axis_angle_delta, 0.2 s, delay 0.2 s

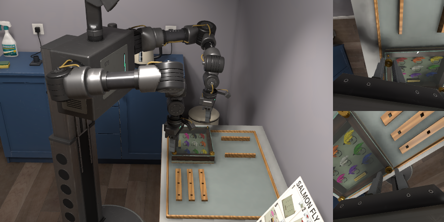R 379 53 907, 0 0 -100, 1 -100 0, 34. L 448 325 924, 0 0 -100, 12 -99 0, 21. Base. Camera 872 -1244 1850, -33 81 -48, 92 39 1

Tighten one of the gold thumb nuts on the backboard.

right position: 0.1 0.0 -0.6; rotation: -0.36 0.22 -0.90 0.3
left position: 0.1 0.1 -0.8; gripper: 0.0
base: 0.0 0.0 0.0
